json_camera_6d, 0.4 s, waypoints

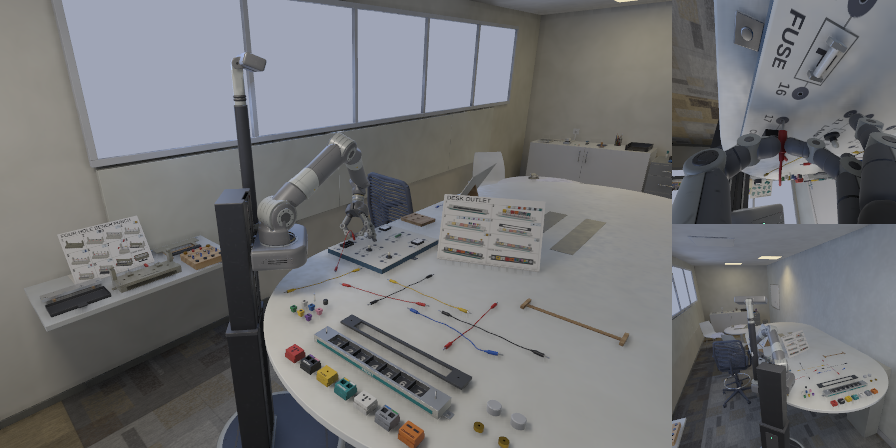R 89 60 1961, -11 97 -24, 89 -1 -46, 4, tips 0 -16 159, 30 94 177, 0 11 161, -30 94 176. Base. Camera 798, -2 -94 -35
{"arm": {"position": [0.089, 0.060, 1.961], "rotation": [0.442, 0.259, 0.859, 0.890, -0.012, -0.455], "gripper": 0.004, "thumb": [0.000, -0.016, 0.159], "index": [0.030, 0.094, 0.177], "middle": [0.000, 0.011, 0.161], "ring": [-0.030, 0.094, 0.176]}, "base": [0.000, 0.000, 0.000]}

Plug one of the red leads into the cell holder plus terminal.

{"arm": {"position": [0.088, 0.062, 1.962], "rotation": [0.443, 0.259, 0.859, 0.890, -0.012, -0.455], "gripper": 0.000, "thumb": [0.000, -0.008, 0.154], "index": [0.030, 0.094, 0.176], "middle": [0.000, -0.001, 0.154], "ring": [-0.030, 0.094, 0.176]}, "base": [0.000, 0.000, 0.000]}
